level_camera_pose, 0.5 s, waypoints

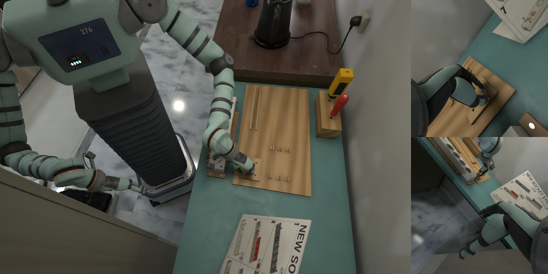R -322 710 225, 0 100 0, 99 0 -10, 81, tips 13 -10 103, 18 89 104, 3 90 105. L 70 787 303, 5 100 -2, -93 6 36, 10, tips 13 -24 104, 13 -55 105, 5 -37 62. Base. Camera 819, -8 86 50, 100 9 0
R419678306500600500599500490081t500500500i500500500m500500500 L518697326505600498407506536010t500500500i500500500m500500500 B500500500

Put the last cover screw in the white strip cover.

R419677306500600500600500490081 L518697326505600498407505537001t500494500i500506500m500500499
